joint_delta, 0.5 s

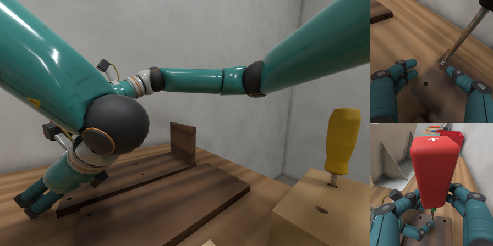R joints 91 59 -59 91 138 -53 22, 530 8 183, -12 90 -42, 99 15 4, 35, tips 0 -24 143, 12 28 148, -12 28 147. L joints 130 17 -115 105 -118 92 74, 505 19 36, 70 38 -60, 58 -80 18, 54, tips 0 36 145, 12 -35 147, -12 -35 147. Torso joints 394. Base. Camera 173 -52 200, 82 -56 -14, -57 -83 0

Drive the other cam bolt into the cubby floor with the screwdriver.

R504503498503497500511485t500535482i500469489m500467486 L500500500500500500500501t500500500i500500500m500499500 B500500500
